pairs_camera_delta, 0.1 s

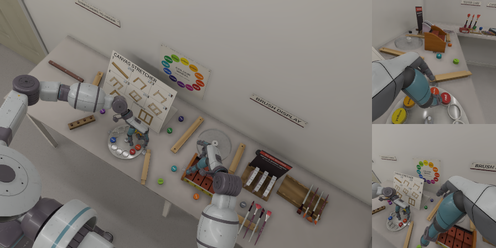R 38 142 1325, -62 13 77, 34 -84 42, 85, tips 22 -14 152, 22 129 153, 9 54 93. L -268 112 1710, -14 86 49, -99 -14 -5, 31, tips 21 -23 154, 22 -93 155, 9 -54 93. Base. Camera 1682, 10 -42 -90

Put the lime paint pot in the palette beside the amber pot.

R: position x=+0 y=+0 z=+0 grip=+1 thumb thumb_x=+0 thumb_y=+0 thumb_z=+0 index index_x=+0 index_y=+0 index_z=+0 middle middle_x=+0 middle_y=+0 middle_z=+0 | L: position x=-9 y=-25 z=-27 rotation rx=+0.5 ry=-2.1 rz=-4.5 grip=-1 thumb thumb_x=+0 thumb_y=+0 thumb_z=+0 index index_x=+0 index_y=+0 index_z=+0 middle middle_x=+0 middle_y=+0 middle_z=+0 | base forward=+0 left=+0 turn_left=+0.0
